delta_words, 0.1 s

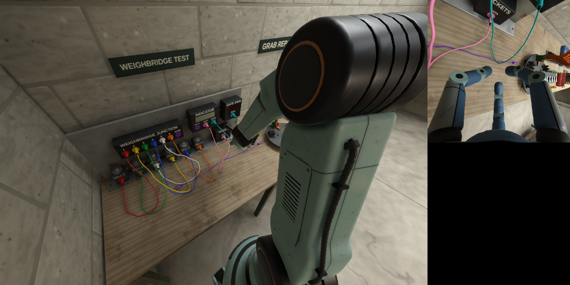R 144 509 550, 14 74 66, 93 -32 17, 29, tips 0 -22 147, 19 11 147, -20 11 146. Base. Camera 1567, 0 69 72, 100 0 0

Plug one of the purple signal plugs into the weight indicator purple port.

R right 48 down 19 away 16 tipnear 1 cw 5 open 1i500500500m500500500
